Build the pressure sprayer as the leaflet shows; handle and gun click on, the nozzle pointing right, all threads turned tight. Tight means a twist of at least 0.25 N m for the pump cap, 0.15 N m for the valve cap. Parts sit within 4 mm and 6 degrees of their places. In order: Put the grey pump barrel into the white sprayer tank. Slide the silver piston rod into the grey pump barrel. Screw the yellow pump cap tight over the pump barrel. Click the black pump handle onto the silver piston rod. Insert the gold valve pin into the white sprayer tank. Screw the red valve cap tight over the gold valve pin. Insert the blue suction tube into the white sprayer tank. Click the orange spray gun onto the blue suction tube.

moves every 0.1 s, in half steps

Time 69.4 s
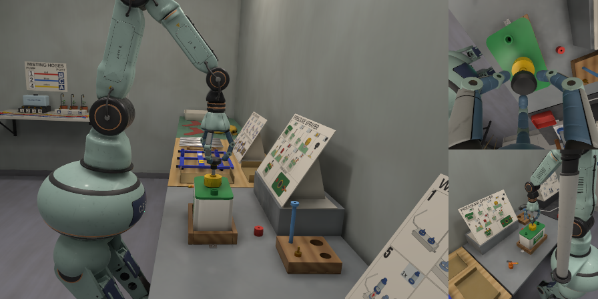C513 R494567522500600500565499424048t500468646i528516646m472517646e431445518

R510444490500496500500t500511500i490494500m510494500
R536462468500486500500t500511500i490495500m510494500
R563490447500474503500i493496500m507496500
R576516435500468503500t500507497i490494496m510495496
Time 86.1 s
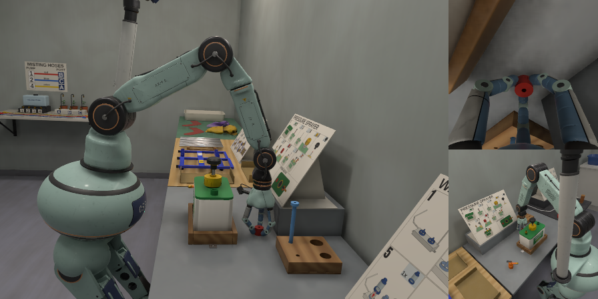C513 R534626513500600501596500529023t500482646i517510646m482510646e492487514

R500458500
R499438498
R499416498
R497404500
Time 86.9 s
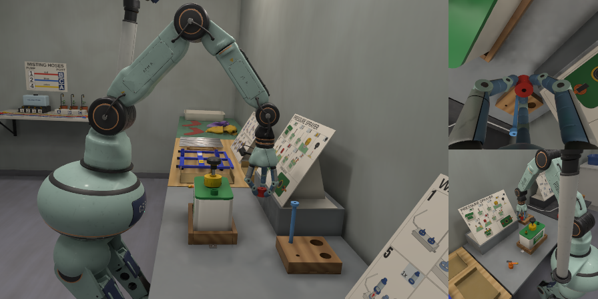C513 R533590513500600501596499529023t500482646i517510646m482510646e472464515

R483400510498492501500
R470406520501486502500
R449422535501480502500
R431442545501472502500
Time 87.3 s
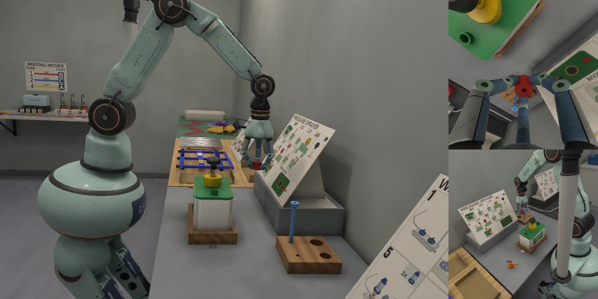C513 R527569517501600500592499539023t500482646i517510646m482510646e457454517

R419466552501468502500
R414484558501466502500
R410494560501464502500
R411500558500462500500t500520490i474485482
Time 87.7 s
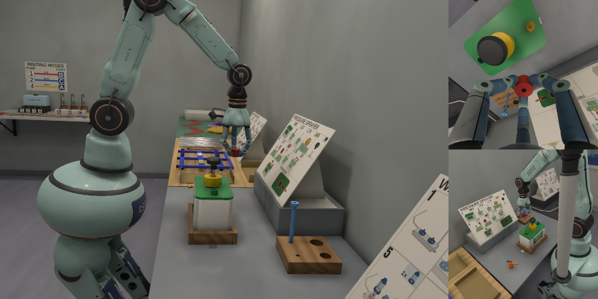C513 R508564529501600501579499561023t500482646i517510646m482510646e440447520

R416510554501466502500
R425522550501470502500
R449540535501478502500
R471552521501486502500
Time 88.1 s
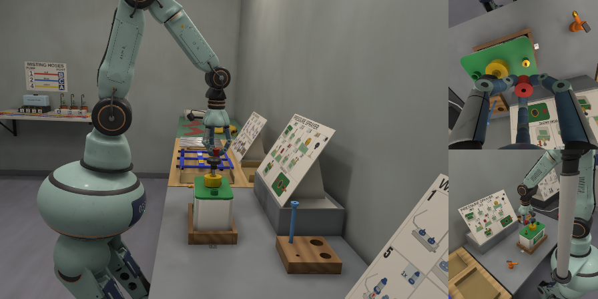C513 R492569539501600501564499577023t500482646i516510646m482510646e433445520

R487546509
R498530504
R500514500
hold
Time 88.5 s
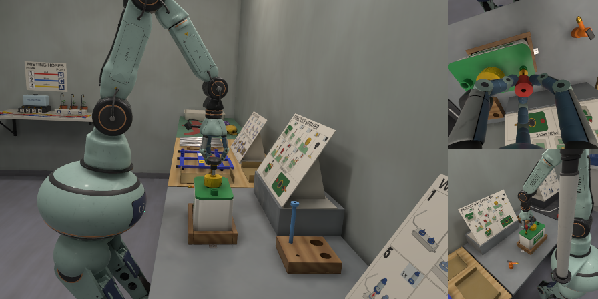C513 R491576541500600501562499578023t500482646i516510646m482510646e438446522

hold
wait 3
Ri475484483m527486483
hold
hold
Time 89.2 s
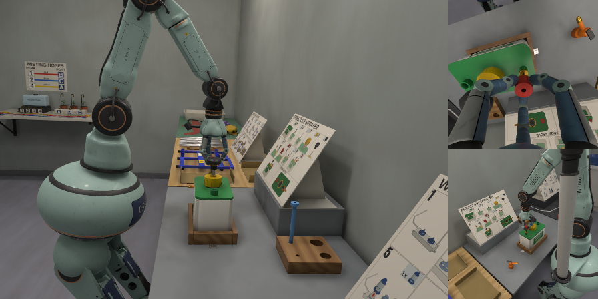C513 R491576541500600501562499578023t500482646i516510646m482510646e438446522

R498510501
R498518501498500501500
R498524501
R501528502
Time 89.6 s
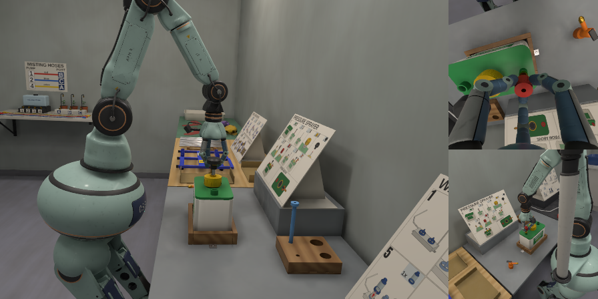C513 R491579541499600500562500578023t500482646i516510646m482510646e441447523

R500528500
R500524500
R500520500
R500520500
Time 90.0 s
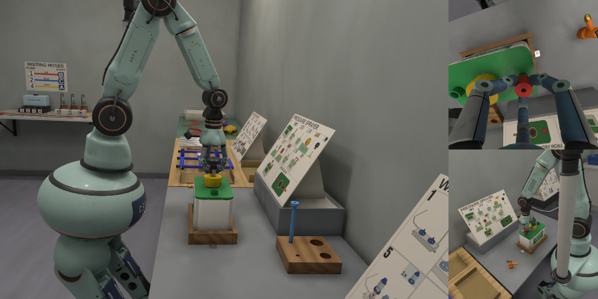C513 R491585541499600500562500578023t500482646i516510646m482510646e446449524

R500520500
R500516500
R498510501
hold
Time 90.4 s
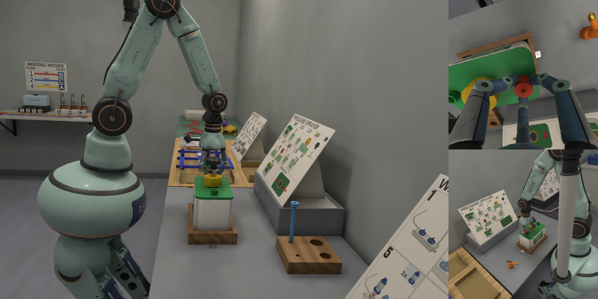C513 R491587541500600500562500578022t500482646i516510646m482510646e449450525

hold
R501506502498514501500
R501506502497530500500
R501504502496536498500
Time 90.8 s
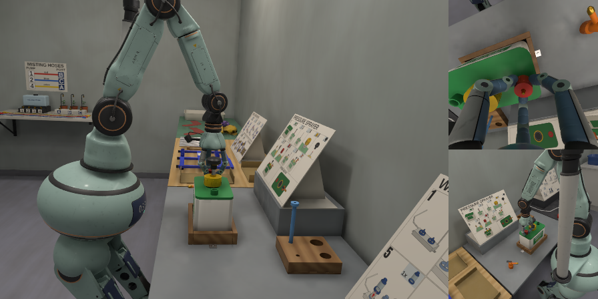C513 R491587541499600500568501574022t500482646i517509646m482510646e449450525

R501504502496536498500
R501504502496536501500
R501504502494536499500
R501504502496536498500
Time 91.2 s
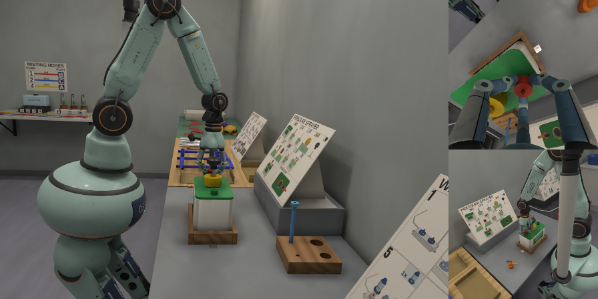C513 R491587541500600496587502550022t500481646i517509646m482510646e449450526

R501504502496540498500
R501504502498564497500
R500504500498588494500
R500504500500600493500i476486484
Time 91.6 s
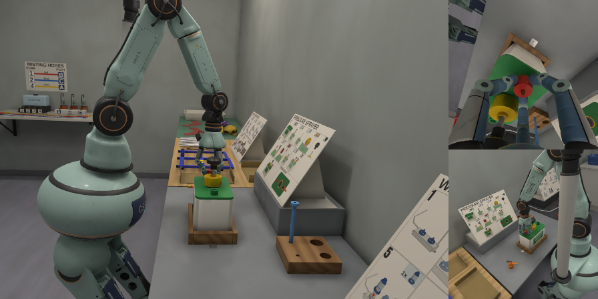C513 R491588541500600494600501506022t500481646i517509646m482510646e449451527

R500504500500602493500
R500504500500602493500
R500504500500604493500
R500502500501604494500
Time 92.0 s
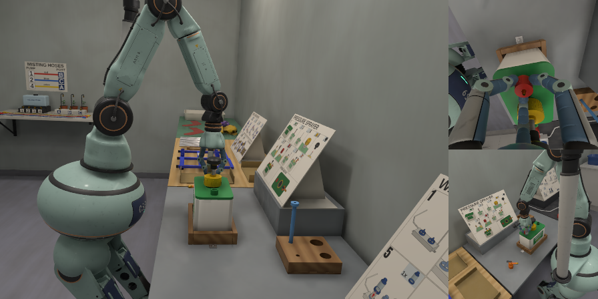C513 R491588541500600494576496435023t500482646i517510646m483511646e449451527

R500502500501602494500
R500502500498602494500
R499502498498602494500
R499502498500602493500
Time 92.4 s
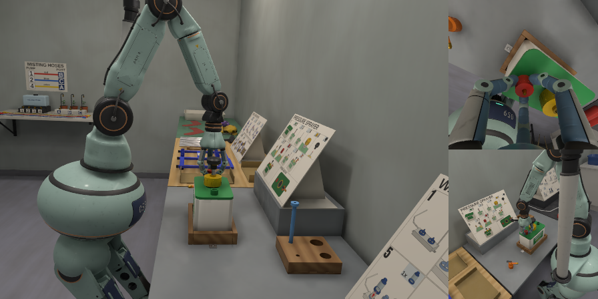C513 R491588541500600494510494401023t500482646i518509646m483511646e449451527

R499502498500604493500
R499502498500604493500i473486484m525484483
R499502498499598496500
R499502498499582496500
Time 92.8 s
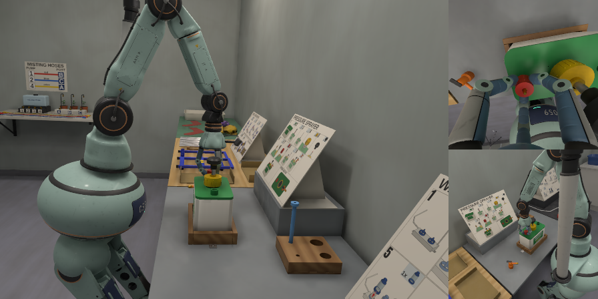C513 R491588541500600495439496421023t500482646i518509646m484511646e449451527

R499500496502562499500
R499500496503534500500
Ri472487483
hold
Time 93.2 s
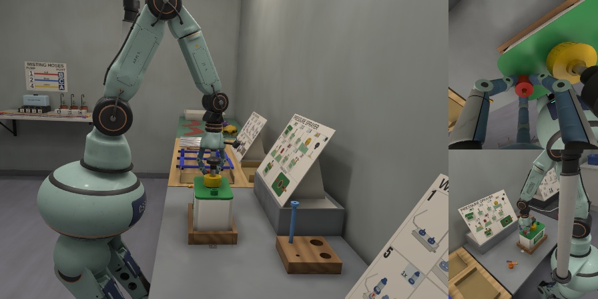C513 R491588541499600496419497442023t500482646i517510646m483511646e450451526

hold
Rt500510496i485492493m513491493
Rt500499500i500499500m501500500
Rt500498500i502501500m498501500
Rt500496500i504502500m497502500
Rt500494500i505503500m495503500
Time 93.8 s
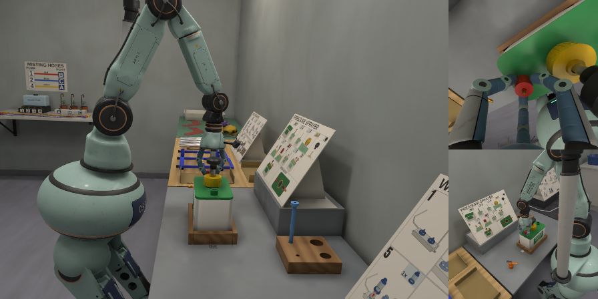C513 R491588541499600496419497442028t500479647i520511647m481512646e449451526

Rt500493500i505503500m494503500
Rt500496500i503502500m497501500
hold
R500500500496492501500
